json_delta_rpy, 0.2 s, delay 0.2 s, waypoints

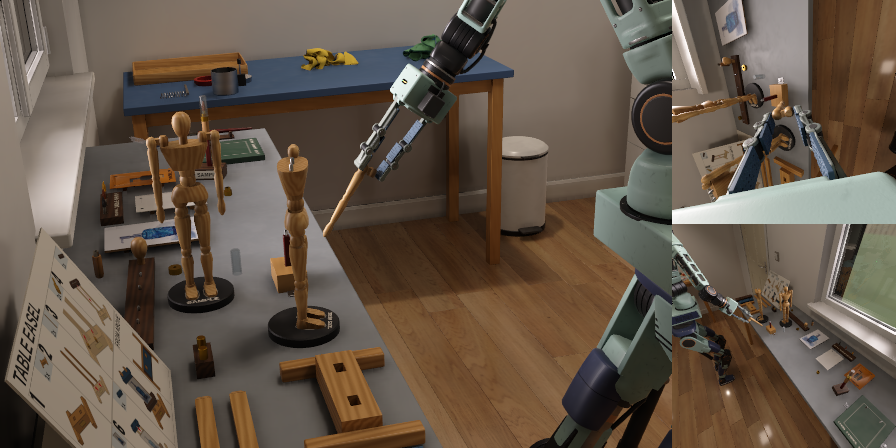R 382 -401 211, 61 -3 -79, -78 -20 -59, 36. Base. Camera 758 1118 723, -18 -91 -37, -98 21 -5

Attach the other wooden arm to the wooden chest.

{"arm": {"position": {"x": -1.4, "y": 74.2, "z": 30.3}, "rotation": {"roll": -11.3, "pitch": 15.4, "yaw": 22.7}, "grip": 0.20}, "base": {"forward": -0.3, "left": -0.4, "turn_left": 0.0}}
